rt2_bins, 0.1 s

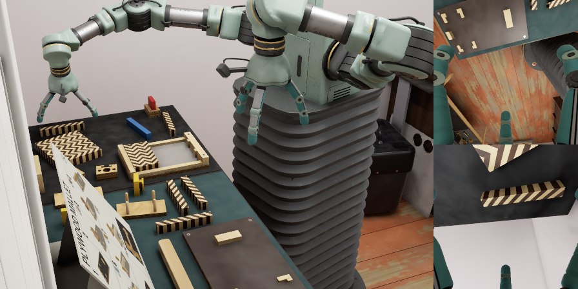R 560 -524 80, -14 -27 -95, 58 -80 14, 142, tips 0 -98 137, 84 49 136, -84 49 137. L 451 296 322, 0 0 -100, 0 -100 0, 142, tips 0 82 147, 71 -41 147, -71 -41 147. Base. Camera 1146 1043 812, -53 -70 -47, -80 60 0

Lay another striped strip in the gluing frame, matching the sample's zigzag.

0 130 123 123 129 128 133 0 128 128 128 128 128 128 128 128 128 128 128 128 128 128 128 0 128 128 128 128 128 128 128 128 128 128 128 128
